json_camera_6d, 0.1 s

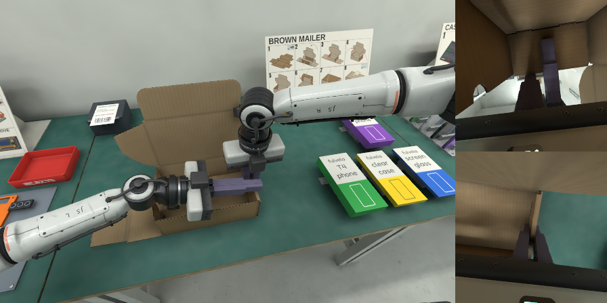R 59 94 565, 2 66 75, 98 -16 12, 9. L 69 82 493, 96 -2 27, -19 -73 66, 0. Base. Camera 519, 0 -67 -74
{"right": {"position": [0.059, 0.094, 0.565], "rotation": [-0.199, -0.731, 0.652, 0.980, -0.161, 0.119], "gripper": 0.009}, "left": {"position": [0.069, 0.082, 0.493], "rotation": [-0.184, 0.685, 0.705, -0.193, -0.729, 0.657], "gripper": 0.000}, "base": [0.000, 0.000, 0.000]}

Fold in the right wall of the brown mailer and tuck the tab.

{"right": {"position": [0.064, 0.100, 0.575], "rotation": [-0.197, -0.730, 0.654, 0.979, -0.183, 0.090], "gripper": 0.000}, "left": {"position": [0.067, 0.089, 0.502], "rotation": [-0.183, 0.685, 0.705, -0.194, -0.729, 0.657], "gripper": 0.000}, "base": [0.000, 0.000, 0.000]}
